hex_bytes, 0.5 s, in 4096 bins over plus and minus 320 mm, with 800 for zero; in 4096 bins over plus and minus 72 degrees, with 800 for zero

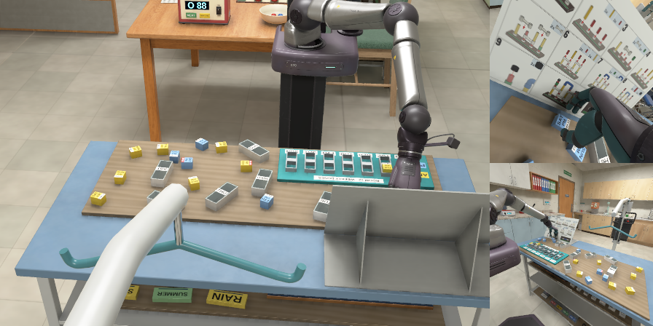R 418 972 1248, 0 100 -1, -27 -1 -96, 38, tips 15 20 124, 24 73 125, 6 73 125, -10 40 66, -21 39 59. Base. Camera 1037, 0 55 83, 100 0 0

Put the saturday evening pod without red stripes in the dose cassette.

8047F98A380D7F7800BA27FF8308008007D18008007DA800800800800800800800800800800
